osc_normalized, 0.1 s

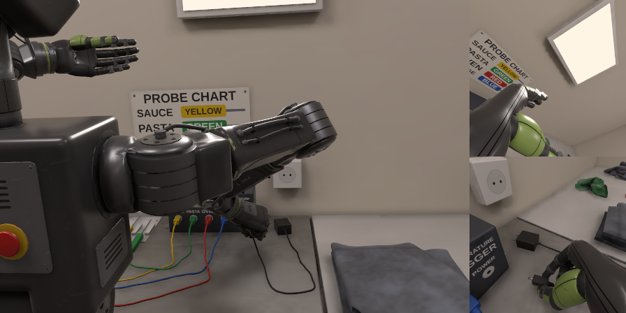R 544 -295 842, 51 11 -85, 21 -98 -1, 2, tips 15 34 124, 16 58 125, 6 44 70, -10 41 62, -21 39 56. L 365 -65 1338, 5 -99 9, -100 -4 9, 96, tips 15 12 123, 21 -106 124, 4 -106 125, -13 -107 122, -28 -104 102. Base. Camera -532 -387 1325, 96 11 -25, 10 -99 -5

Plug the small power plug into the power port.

[0.044, 0.043, 0.014, 0.000, 0.004, -0.084, 1.00, 0.000, 0.000, 0.000, 0.000, 0.000, 0.000, 0.000, 0.001, -0.009, 0.005, 0.000, -0.011, 0.000, 0.000, 0.000, 0.000, 0.000, 0.000, 0.000, 0.000, 0.000, -1.00, 0.000, 0.000, 0.000, 0.000, 0.000, 0.000, 0.000, 0.000, 0.000, 0.000, 0.000, 0.000, 0.000, 0.000, 0.000, 0.000, 0.000, 0.000]
